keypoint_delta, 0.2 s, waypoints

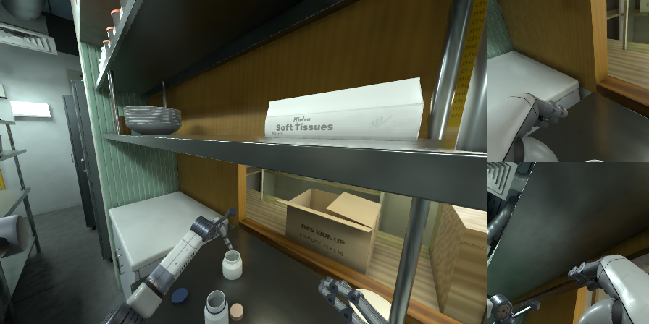R 144 330 227, -71 14 69, 6 -96 27, 96, tips 15 -12 123, 21 106 124, 4 106 125, -13 107 122, -28 104 102. L -75 435 626, 40 85 34, 37 19 -91, 96, tips 15 12 123, 21 -106 124, 4 -106 125, -13 -107 122, -28 -104 102. Head 45 10. Camera 643, 0 18 98, 100 0 0

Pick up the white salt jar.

R513507516477507455519549527t500500500r500500500 L510518509486507499491502500 E500500
